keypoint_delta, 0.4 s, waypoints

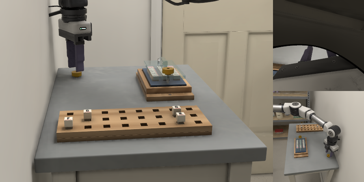R -165 274 1111, 0 100 0, -52 0 85, 42. Base. Camera 1168, 0 30 95, 100 0 0

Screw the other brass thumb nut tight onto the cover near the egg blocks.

R501520504 B500500500
